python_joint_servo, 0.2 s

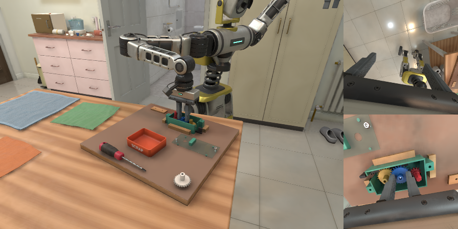R joints 84 122 -92 136 -93 83 -92, 193 -436 988, 0 0 -100, -96 -27 0, 24. L joints -20 147 49 71 139 -114 28, 386 265 1375, 0 0 -100, 0 -100 0, 110. Torso joints 464. Base. Camera 733 -957 1400, -67 57 -47, 65 76 0
right.servo_j([1.468, 2.130, -1.599, 2.370, -1.615, 1.449, -1.606])
right.gripper.move(0.024)
left.servo_j([-0.358, 2.558, 0.862, 1.248, 2.424, -1.986, 0.485])
left.gripper.move(0.110)
torso.move(0.464)
base.move(0.000, 0.000, 0.000)

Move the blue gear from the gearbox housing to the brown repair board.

right.gripper.move(0.009)
